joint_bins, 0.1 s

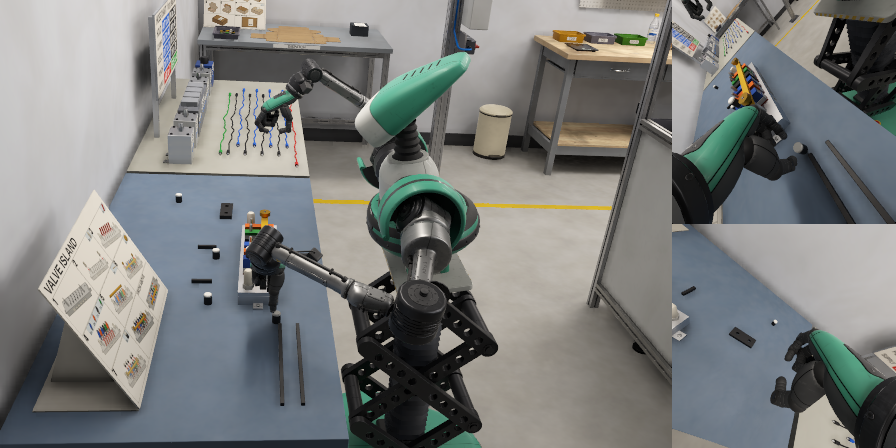R joints 116 105 -72 123 94 -86 19, 379 -418 224, 0 2 -100, 100 0 0, 16, tips 17 25 106, 17 68 108, 7 44 74, -10 40 66, -21 39 59. L joints 42 77 -27 117 116 -83 -62, 382 249 58, 1 0 -100, 11 99 0, 18, tips 15 -24 124, 15 -70 125, 6 -43 74, -10 -41 66, -21 -39 60. Torso joints 213. Base. Camera 421 1564 897, -11 -89 -44, -99 9 7

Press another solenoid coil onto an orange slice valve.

128 128 128 128 128 128 128 42 128 128 128 128 128 128 128 128 128 128 128 128 128 128 128 128 129 128 129 128 128 128 48 128 128 128 128 128 128 128 128 128 128 128 128 128 128 128 128 128 128 128
